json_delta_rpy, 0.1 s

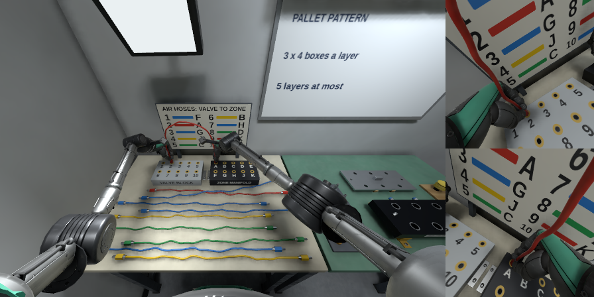R 636 35 82, -1 20 -98, 100 9 1, 4, tips 15 33 124, 24 50 126, 7 53 125, -10 41 61, -22 40 55. L 632 272 84, 0 -19 -98, -100 8 -2, 0, tips 15 -42 123, 23 -52 125, 6 -60 126, -10 -43 56, -22 -42 51. Base. Head 0 40. Camera 84 -1 616, 76 0 -65, 0 -100 0

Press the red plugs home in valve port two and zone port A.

{"right": {"grip": 0.00}}
